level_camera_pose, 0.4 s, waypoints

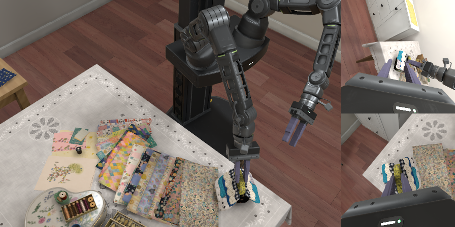R 267 1173 666, 4 90 -43, -100 0 -10, 20. L 458 1106 792, -45 54 -72, -72 -69 -7, 42. Camera 1295, 0 77 64, 100 0 0
R567793417504590457400500490020 L615777448455554428428431493042

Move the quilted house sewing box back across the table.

R567788417504590457400500490014
